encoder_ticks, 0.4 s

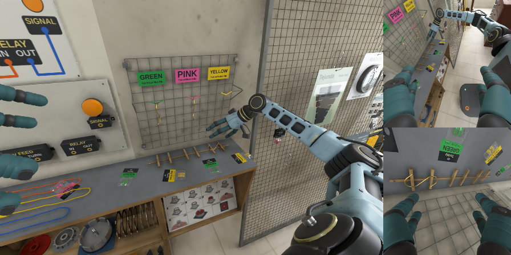R joints 21 81 -11 87 104 -67 -90, 533 -467 133, 54 35 -77, -4 92 39, 99, tips 19 -57 131, 19 58 131, -19 57 131, -19 -58 131. L joints 94 38 -36 112 -62 88 -93, 333 32 429, 8 -77 -63, -100 -2 -9, 112, tips 19 66 131, 19 -66 131, -19 -66 131, -19 66 131. Torso joints 621. Base. Head -33 32. Camera 128 -51 522, 71 -46 -54, -55 -84 0
2289,2972,1926,3034,3235,1283,1021,99,19,-57,131,19,58,131,-19,57,131,-19,-58,131,3119,2483,1641,3320,1347,3051,995,112,19,66,131,19,-66,131,-19,-66,131,-19,66,131,621,0,0,2048,1670,2416

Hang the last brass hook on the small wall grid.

2450,2847,1755,3080,2801,1134,1147,99,19,-58,131,19,57,131,-19,57,131,-19,-58,132,3119,2482,1640,3320,1347,3051,994,112,19,66,131,19,-66,131,-19,-66,131,-19,66,131,621,0,0,2048,1670,2416
